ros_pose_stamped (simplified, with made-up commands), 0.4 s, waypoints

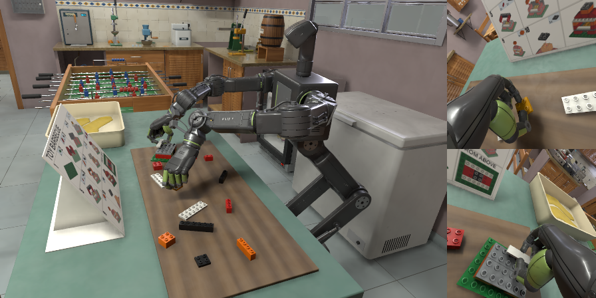R 620 20 52, 2 -2 -100, 96 -28 2, 4, tips 18 33 106, 18 59 108, 6 45 63, -10 42 56, -22 41 51. L 571 356 49, 0 -1 -100, -71 -71 1, 8, tips 17 -31 107, 18 -62 107, 6 -45 63, -10 -43 56, -22 -42 51. Base. Camera 606 1221 581, -19 -89 -42, -98 19 4
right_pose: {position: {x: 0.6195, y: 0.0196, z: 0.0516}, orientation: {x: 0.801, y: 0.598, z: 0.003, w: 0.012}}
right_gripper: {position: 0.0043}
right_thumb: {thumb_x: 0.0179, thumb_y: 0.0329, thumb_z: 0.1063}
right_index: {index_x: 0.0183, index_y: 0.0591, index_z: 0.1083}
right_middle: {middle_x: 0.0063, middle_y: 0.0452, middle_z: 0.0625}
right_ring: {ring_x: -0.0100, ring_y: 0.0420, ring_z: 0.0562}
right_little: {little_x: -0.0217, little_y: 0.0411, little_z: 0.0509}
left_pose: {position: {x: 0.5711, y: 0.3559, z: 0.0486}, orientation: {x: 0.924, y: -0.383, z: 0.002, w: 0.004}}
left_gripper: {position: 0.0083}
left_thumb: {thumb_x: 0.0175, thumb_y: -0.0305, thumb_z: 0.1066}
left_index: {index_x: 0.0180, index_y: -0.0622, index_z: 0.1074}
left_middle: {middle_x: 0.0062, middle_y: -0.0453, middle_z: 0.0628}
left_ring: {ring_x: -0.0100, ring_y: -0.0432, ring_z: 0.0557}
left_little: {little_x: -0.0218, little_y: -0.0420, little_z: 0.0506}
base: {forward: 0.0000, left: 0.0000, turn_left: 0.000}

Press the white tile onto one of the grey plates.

right_pose: {position: {x: 0.6188, y: 0.0286, z: 0.0497}, orientation: {x: 0.792, y: 0.610, z: 0.039, w: -0.008}}
right_gripper: {position: 0.0000}
right_thumb: {thumb_x: 0.0182, thumb_y: 0.0370, thumb_z: 0.1041}
right_index: {index_x: 0.0194, index_y: 0.0526, index_z: 0.1051}
right_middle: {middle_x: 0.0063, middle_y: 0.0448, middle_z: 0.0627}
right_ring: {ring_x: -0.0101, ring_y: 0.0422, ring_z: 0.0561}
right_little: {little_x: -0.0210, little_y: 0.0403, little_z: 0.0516}
left_pose: {position: {x: 0.5713, y: 0.3558, z: 0.0485}, orientation: {x: 0.924, y: -0.383, z: 0.002, w: 0.004}}
left_gripper: {position: 0.0000}
left_thumb: {thumb_x: 0.0182, thumb_y: -0.0345, thumb_z: 0.1039}
left_index: {index_x: 0.0190, index_y: -0.0571, index_z: 0.1046}
left_middle: {middle_x: 0.0063, middle_y: -0.0454, middle_z: 0.0627}
left_ring: {ring_x: -0.0101, ring_y: -0.0435, ring_z: 0.0556}
left_little: {little_x: -0.0214, little_y: -0.0420, little_z: 0.0506}
base: {forward: -0.0001, left: 0.0001, turn_left: 0.000}
